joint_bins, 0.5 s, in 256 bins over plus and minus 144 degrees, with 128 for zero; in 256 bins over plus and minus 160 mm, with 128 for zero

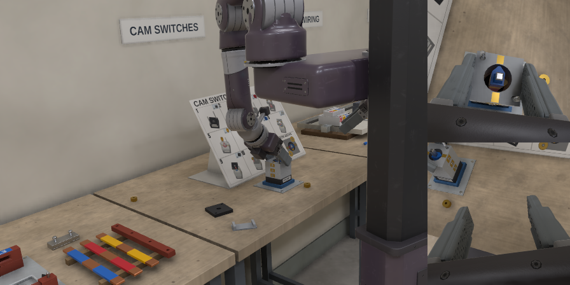R joints 57 55 39 121 112 53 -46, 273 -215 156, 57 49 -67, 65 -76 1, 66. L joints -9 39 85 62 121 49 -6, 330 1 81, 22 -68 -70, -95 -31 0, 55. Torso joints 929. Base. Camera -690 713 466, 87 -43 -25, -46 -89 -8

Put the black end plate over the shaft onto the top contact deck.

126 128 128 128 129 128 128 206 128 127 128 129 128 128 128 179 128 128 128 128
